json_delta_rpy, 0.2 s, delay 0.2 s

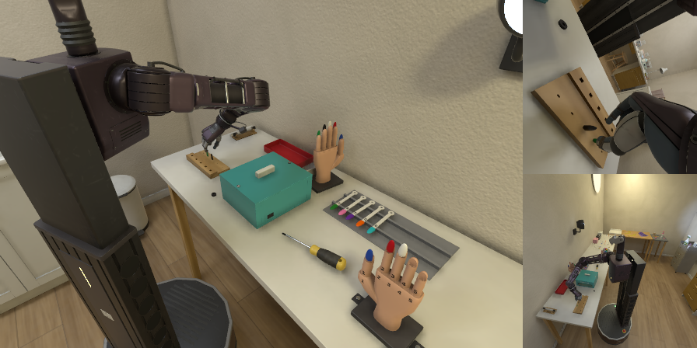R 446 4 67, 17 37 -91, -91 42 0, 13, tips 12 21 104, 13 57 106, 6 36 62, -8 34 55, -17 33 50. Base. Camera -392 -681 644, 73 40 -56, 46 -89 -4

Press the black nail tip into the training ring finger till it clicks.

{"arm": {"position": {"x": -0.3, "y": -0.5, "z": 0.0}}}
